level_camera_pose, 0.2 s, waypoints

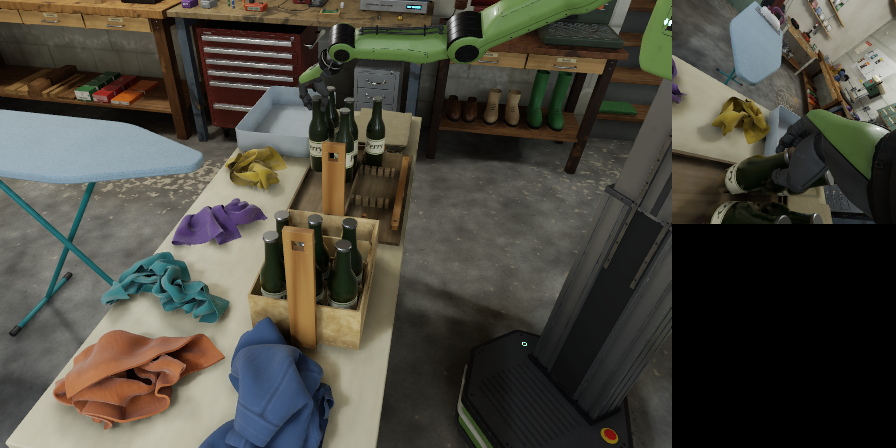R -49 520 1206, 14 97 20, -83 1 56, 21, tips 15 29 124, 25 65 126, 7 64 125, -10 42 57. Base. Camera 773, 0 61 79, 100 -1 0
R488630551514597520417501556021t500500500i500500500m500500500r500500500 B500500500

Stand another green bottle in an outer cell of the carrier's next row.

R485626541516597519413504549006t503529488i497484494m499486494r500500499
